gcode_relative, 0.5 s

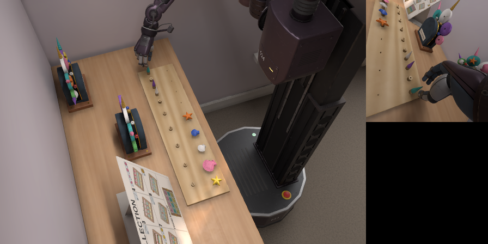R 433 -363 87, 1 -1 -100, 71 70 0, 22, tips 12 22 104, 20 57 105, 5 57 105, -8 34 56, -18 33 50. Base. Camera 641 646 1215, -18 -51 -84, -94 34 0

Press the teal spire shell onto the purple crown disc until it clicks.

G91 G1 X-0.1 Y-0.7 Z-8.3 A0.0 B0.0 C0.0 S22.3
